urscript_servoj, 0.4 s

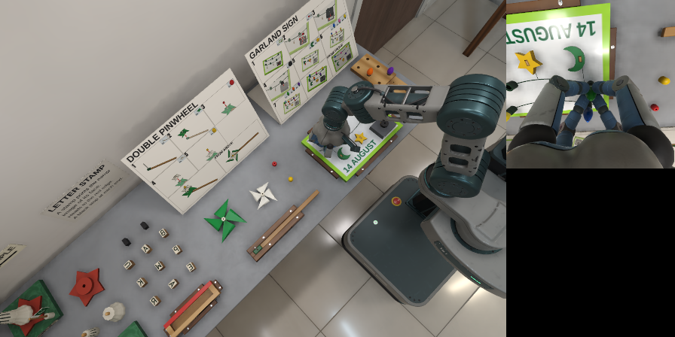R joints 90 -20 14 116 0 50 -21, 175 -489 57, 0 0 -100, 65 -76 0, 13, tips 0 -16 156, 17 0 156, 0 16 156, -15 0 156. Torso joints 520. Base. Camera 561 -275 1040, -14 -31 -94, -74 67 -11
servoj([1.5680, -0.3422, 0.2519, 2.0216, 0.0061, 0.8655, -0.3720])
rq_move(234)
set_thumb([0.000, -0.016, 0.156])
set_index([0.017, 0.000, 0.156])
set_middle([0.000, 0.016, 0.156])
set_ring([-0.015, 0.000, 0.156])
set_torso([0.520])
set_base([0.000, 0.000, 0.0000])

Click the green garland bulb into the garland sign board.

servoj([1.5645, -0.3401, 0.2406, 2.0163, 0.0043, 0.8852, -0.3699])
rq_move(255)
set_thumb([0.000, 0.004, 0.144])
set_index([-0.014, 0.000, 0.135])
set_middle([0.000, -0.015, 0.135])
set_ring([0.016, 0.000, 0.135])
set_base([0.000, 0.000, -0.0002])
